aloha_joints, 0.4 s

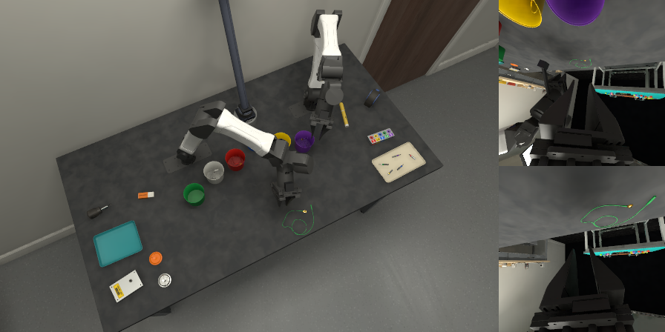R joints 45 23 91 42 132 47, 433 -58 889, 69 -26 -68, 26 96 -11, 25. L joints 28 -35 128 42 82 -8, 278 161 968, 55 -46 -70, 64 77 -1, 26. Camera 704 -323 2033, -37 18 -91, 44 90 0
[0.494, -0.613, 2.229, 0.734, 1.425, -0.133, 0.34, 0.778, 0.400, 1.590, 0.726, 2.304, 0.826, 0.33]

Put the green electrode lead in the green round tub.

[0.378, -0.631, 2.229, 0.767, 1.352, -0.198, 0.34, 0.843, 0.713, 1.173, 0.849, 2.319, 0.868, 0.34]
